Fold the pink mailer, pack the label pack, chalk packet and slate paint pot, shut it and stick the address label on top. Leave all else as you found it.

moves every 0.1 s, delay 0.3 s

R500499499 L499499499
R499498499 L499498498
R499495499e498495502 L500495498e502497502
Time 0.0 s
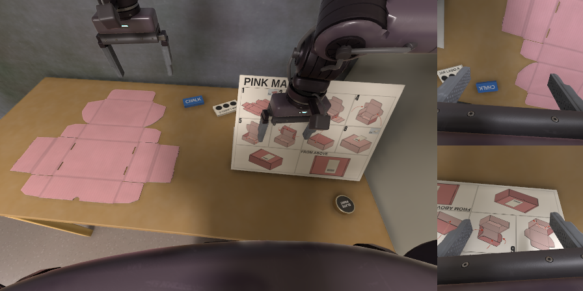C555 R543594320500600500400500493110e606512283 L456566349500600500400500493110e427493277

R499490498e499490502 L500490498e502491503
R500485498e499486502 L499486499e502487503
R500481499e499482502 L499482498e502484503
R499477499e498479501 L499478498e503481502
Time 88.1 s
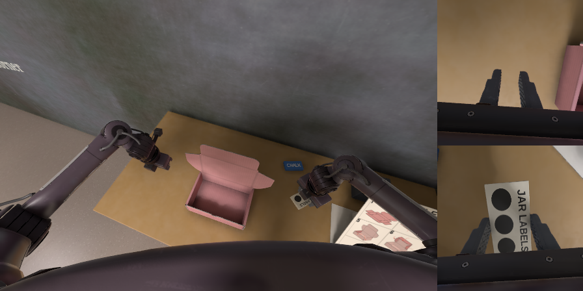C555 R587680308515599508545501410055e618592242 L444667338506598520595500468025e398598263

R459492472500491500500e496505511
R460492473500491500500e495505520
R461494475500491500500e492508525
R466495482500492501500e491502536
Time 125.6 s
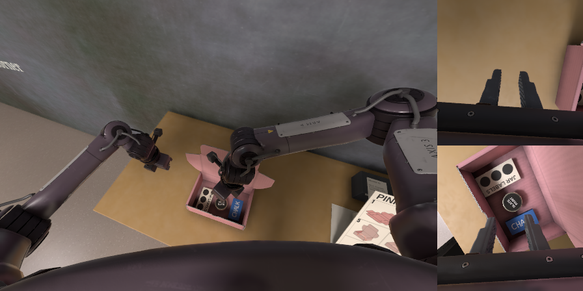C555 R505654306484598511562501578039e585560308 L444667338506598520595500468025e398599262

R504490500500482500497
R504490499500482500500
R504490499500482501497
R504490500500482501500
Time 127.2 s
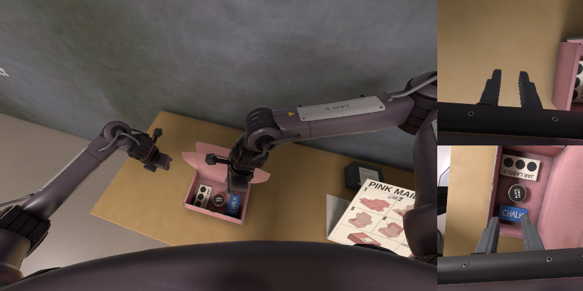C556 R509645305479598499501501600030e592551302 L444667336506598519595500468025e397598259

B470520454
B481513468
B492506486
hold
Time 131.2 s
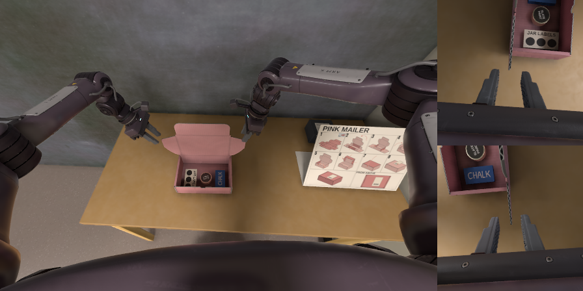C556 R526645360479598499501501600030e587549307 L438650360547588499499499400031e402567289

L503498496
hold
hold
hold
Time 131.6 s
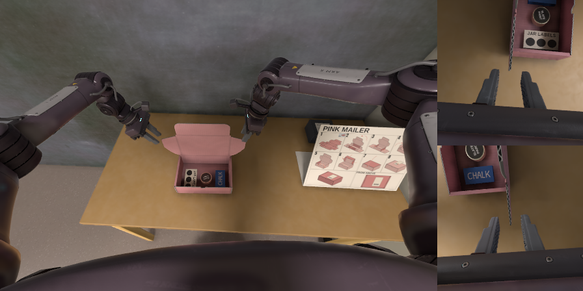C556 R526645360479598499501501600030e587549307 L439650360547588499499499400031e402567289

R499509499500500500495 L506509498500500500495
R498519499 L511517498e513504509
R498523499 L514520498e513502508
R498521499 L513518499e513502508
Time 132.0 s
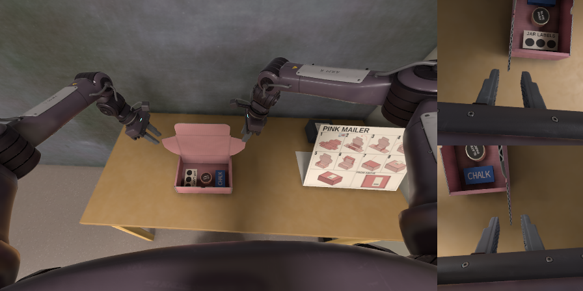C556 R526645360479598499501501600030e587549307 L439650360547588499499499400031e402567289

R498512498 L508511498500500500495
R500503498501500500495
L500499497500500500496
R500498498500500500495
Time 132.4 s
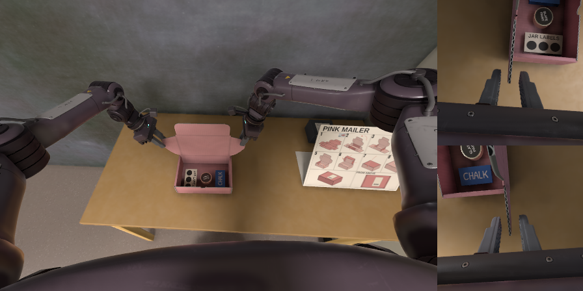C556 R525654360479598499501502600025e584553308 L444658360547588498499499400026e405569291

L501499497500500500495
R501499499500500500495 L501499498
R501500499 L501499498500500500497
R501500499500500501497
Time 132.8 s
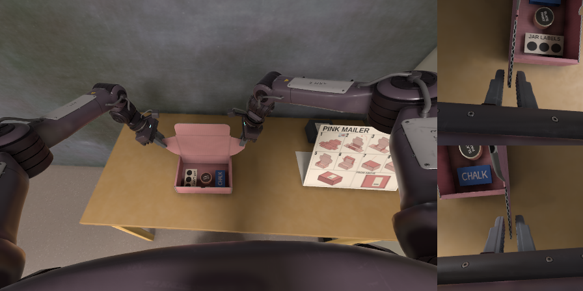C556 R525655360480598499501501600015e584554308 L444659360547588498499499400016e406569291

R500499498 L501498498501500500497
R501499498500500500497
L500499497500500500500
hold
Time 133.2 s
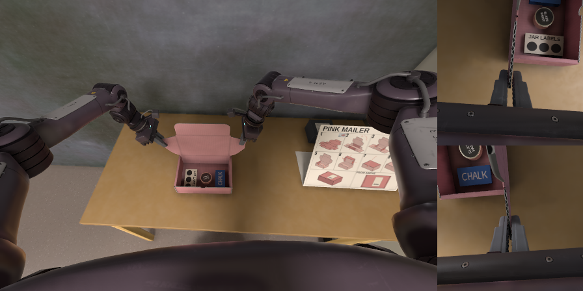C556 R525655360479598499501501600004e584554308 L444659360547588498499498400007e406569291

R501499499
hold
R501499499500500500505
hold
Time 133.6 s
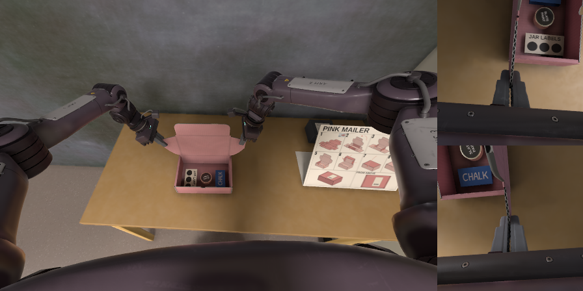C556 R525655360479598499501502600002e584554308 L444659360547588499499499400003e406569291

R501499498
hold
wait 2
R500499495502508500500 L501499493501493500500
R500499491503515500500 L501499489502485500500
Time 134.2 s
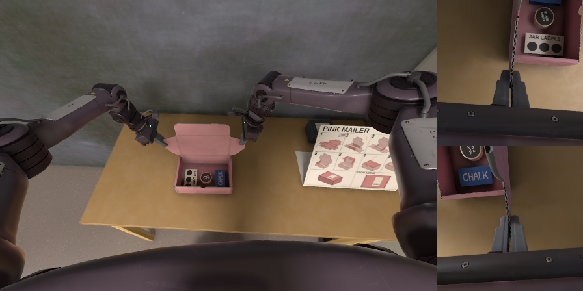C556 R525655359479598499501502600002e584554308 L444659360547588499499499400003e406569291

R499499488503517500500 L501500486502483500500
R499499489502517500500 L502500487502483499500
R499500490502517501500 L503500488502482499500
R498500491503518501500 L504500490502482499500
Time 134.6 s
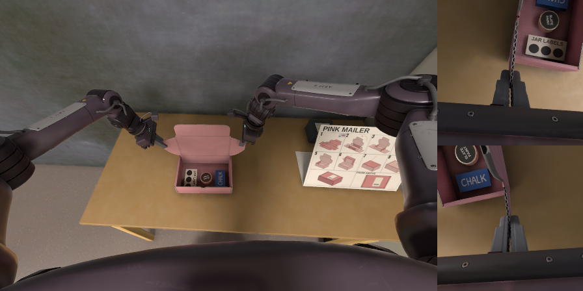C556 R525655357479598504515499599002e587555307 L444659358546588507513501401003e399571285

R497500491503518501500e505503497 L504500490503483499500
R497500491502517501500e503502498 L505500489503483499500
R497500491502517501500 L505500489502483498500
R496500491502518501500 L506501490502483498500
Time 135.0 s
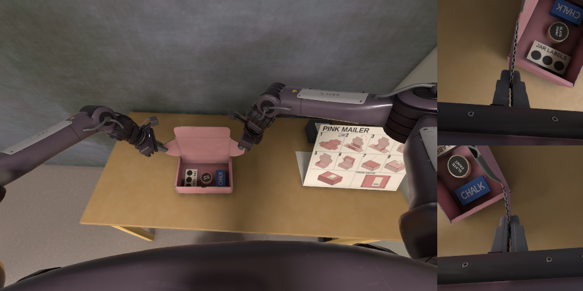C556 R524655354481597513541495591002e592557304 L445659354543587523539504408003e389574273

R496501492502518501500 L507501491503483498500
R496501492503517502500 L507501491503483498500
R496501492503517502500 L508501491502483498500
R495501493502517502500 L507501491502483498500
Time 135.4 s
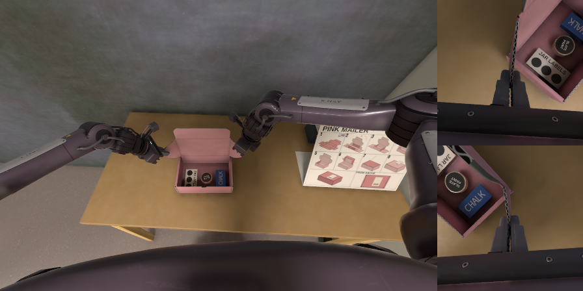C555 R522656350484596522564493577002e594559303 L447660350537585537562507422003e384576264

R494501493502517502500 L508501492502484498500
R494501493502517502500 L508501493502484498500
R494501493503516502500 L508501493503484497500
R494501494503516502500 L509502493503483497500
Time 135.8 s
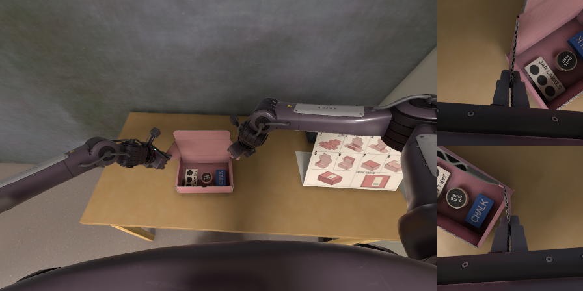C555 R520656348488595529582493557002e594562303 L450660346527583549581507442003e382578259

R494501494502517503500 L510502494502483497500
R494501495502517503500 L510501494502484497500
R493501496503517503500 L509501495503484497500
R493501496503517503500 L510502496503484497500
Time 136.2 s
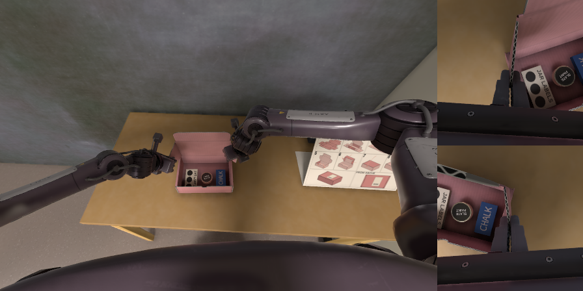C555 R517657345493593535594494533002e591565304 L453661344516580558594506466003e383582257

R493501496502516503500 L510502497503484497500
R494502496503515503500e486506504 L510503496504486496500
R496505493508510502500 L508506494508491497500e505502508
R498507490512505501500 L505509491512496498500e503496512
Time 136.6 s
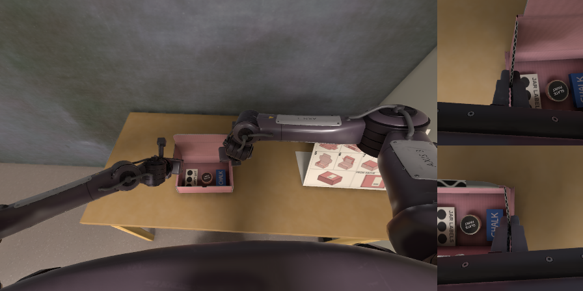C555 R514658344499592540600498507002e587569305 L457662342504577564600502492003e386587257

R499509488515501500500 L503511490514500499500
R500511488516499500500 L502513491515501500500
R500513488516499499500 L501514491516502501500
R500513488516499498500 L501514492517503501500
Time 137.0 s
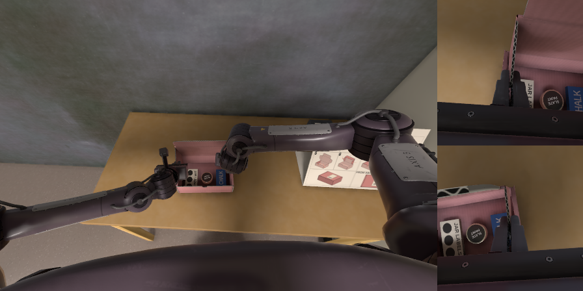C555 R513660341502587550600502494003e583573305 L459664340498569572600498505003e389589260

R501509492512499499500 L501510494513502501500
R501504497505499499500 L501504497
R500500499 L501501499
hold
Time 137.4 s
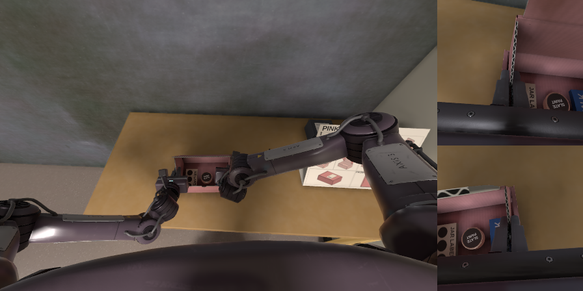C555 R512666336502569572600502495003e580575306 L458670337498547588600497503003e395595264

R501500499500500500516
hold
R500499499
hold
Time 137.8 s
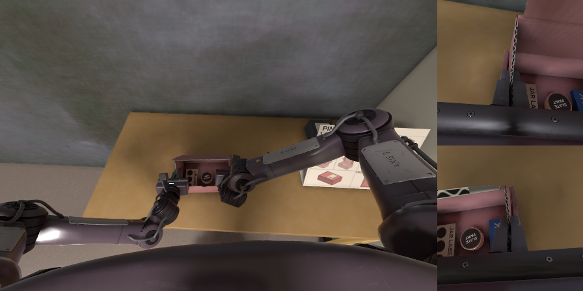C555 R513666336501568574600502496002e578574307 L458671336498545589600498503003e397597264

hold
hold
R500499499500500500503
R502491492499498499500
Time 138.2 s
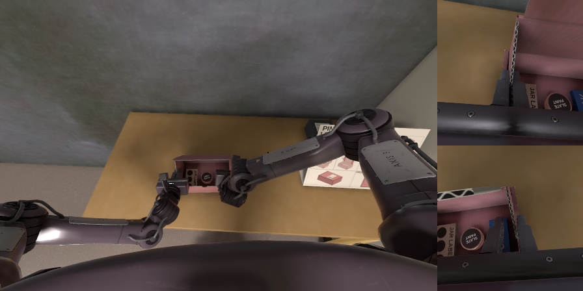C555 R513666336501568574600502496019e578574307 L458671336498545589600498503003e398597264

R504479482498495497504
R508476483497491495500
R512481492496487494504 L501500499500501500500
R513485499495485493500
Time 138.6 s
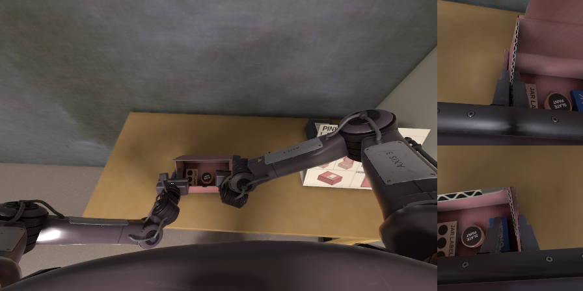C555 R513664333501569573600501499026e580574306 L459671336498545589600498503003e398597264

R513487500494485492503
R513487500494485492500
R511486501494484492504e519471493
R510486503494484492500e527484487
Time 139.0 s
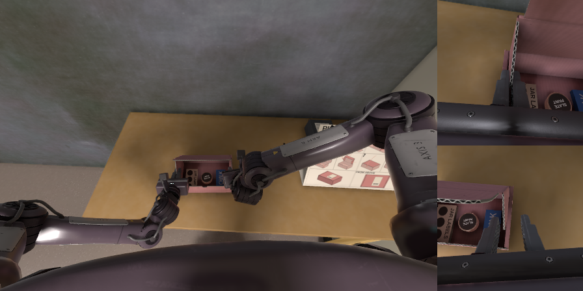C555 R518655331493574567598492519033e586563307 L458671336499545589600498502003e397597264

R508485504494484492504e526491486
R506484505494484492500
R504485506494485492504
R502484508494485492500
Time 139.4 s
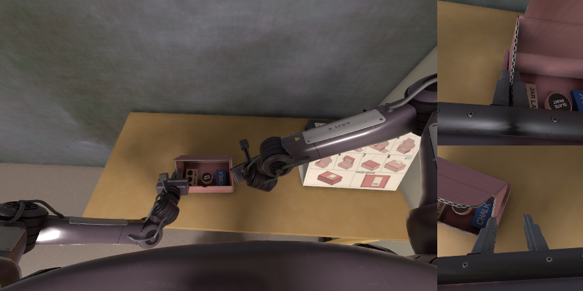C555 R522650332488581558589483543041e595550304 L458671336499545589600498502003e398597264

R500483509494485492504
R497483510494485492500
R495484510494484492503
R493485510493484492500
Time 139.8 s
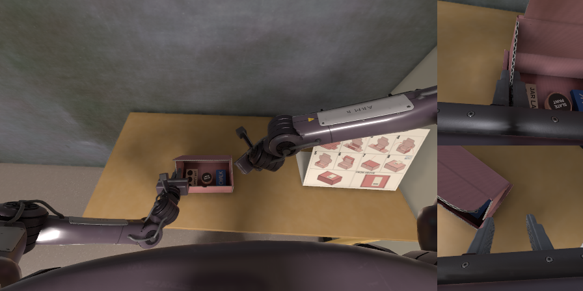C555 R524643335485587547573478565049e599543301 L458671336499545589600498502003e397597264

R490486509493485492503
R486488508494485493500
R481491507494485493503
R477494505494485492500e462490514
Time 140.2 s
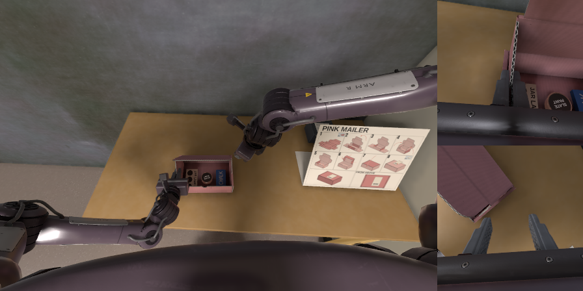C555 R521636340487593534552477582055e596536302 L458671336499545589600498502003e397597264

R471496504494485492503
R468498503494484492500
R468499503494484492500
R469502501494487493500
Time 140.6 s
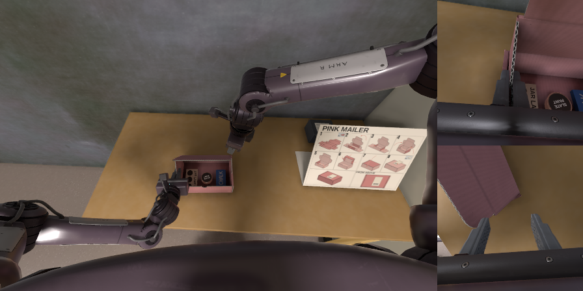C555 R512633343491597522529481594061e583531307 L458671336499545589600498502003e397597264

R470508497496490495500
R475515491498493497500
R483520486
R491524484
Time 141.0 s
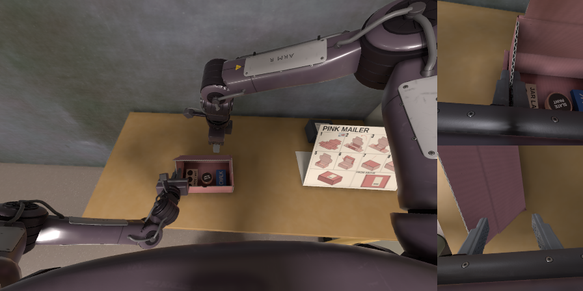C555 R498633344499599512505488599061e563530311 L459671336499545589600498502003e398597264

R498527484
R501531487 L501499500
R501535493
R501533504
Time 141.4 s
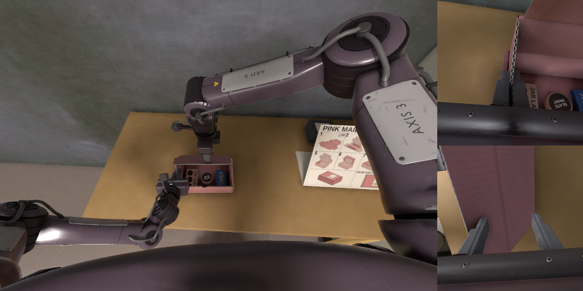C555 R491642338500599510501490599061e553536313 L459671336499545589600498502003e398597264

R501529515500500500503
R502520515
R503509508502500500496
R503505503502501500496 L502497498500500499505
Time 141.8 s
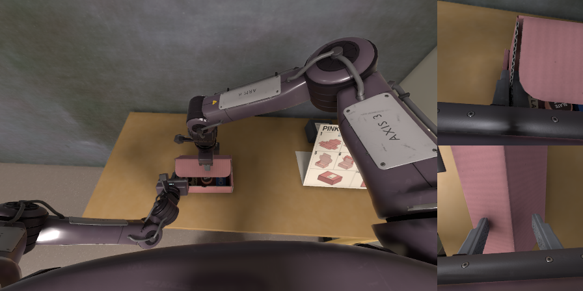C555 R491655338500600510501490600061e551544313 L459671336499545589600498502003e398597264

L502498498
R503501501502500500496
R502500501
hold
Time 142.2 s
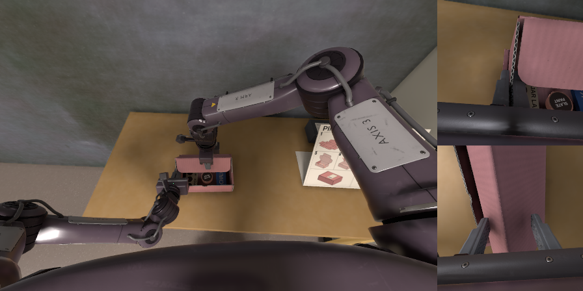C555 R491659341500600509501491600058e549547313 L459671337498546589600499503003e398596264

R502500501501501500496
R502500501501501501496
hold
hold
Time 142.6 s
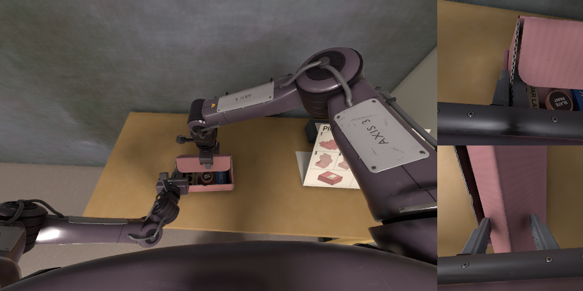C555 R491659341501600510500490600054e549547313 L458671337498546589600499503003e398596264

R502499501501500500496
hold
R502499501501501500496
hold
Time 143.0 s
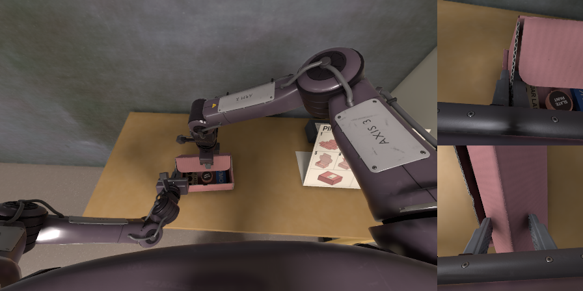C555 R491659340500600510501490600051e549548313 L458671337498546589600499503003e398597264

R501499501500500500496
hold
R501499500501501501496
R501499500501501501500
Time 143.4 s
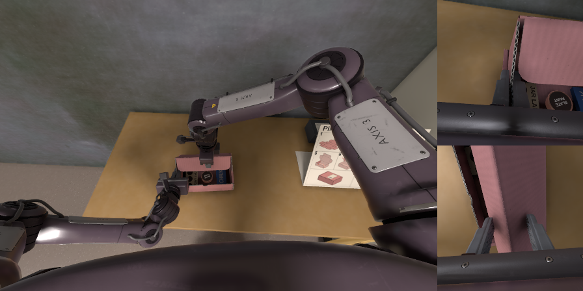C555 R491659341500599510501490599046e549547313 L458671337498546589600499503003e398597264

R501499500500500501496
hold
hold
R501500499500500500496
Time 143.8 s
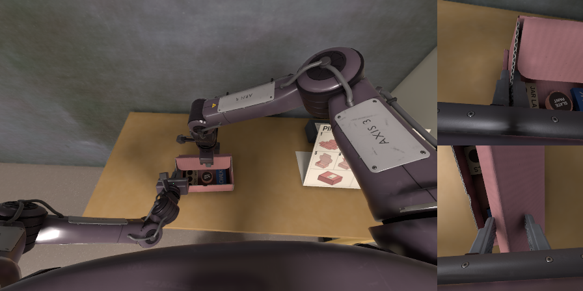C555 R491659341500599511501489599038e549547313 L458671336498546589600499503003e398596264

hold
R501500499500500500496
hold
R500500498500501501496
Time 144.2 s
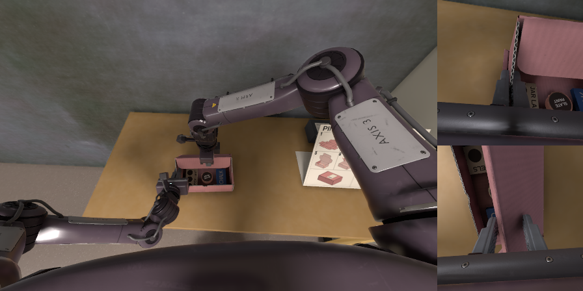C555 R491659341500599510501490599035e549547313 L459671336498546589600499503003e398596264

hold
R501500498500500500496
hold
R501500499500500500496
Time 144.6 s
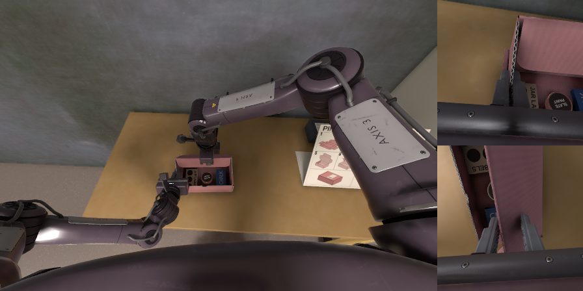C555 R491659341500599511501489599030e549547313 L459671336499545589600498502003e398597264

hold
R501500498499500501496
hold
hold
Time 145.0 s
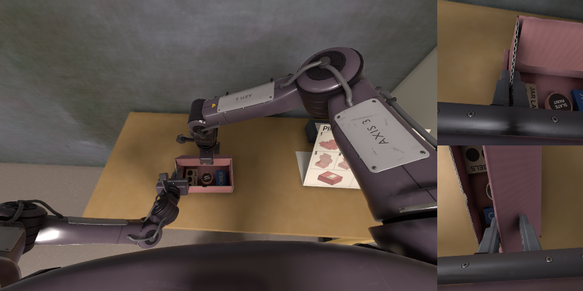C555 R491659341501599511501489599025e549547313 L459671336499545589600498502003e398596264

hold
L501499499501500500513
hold
hold
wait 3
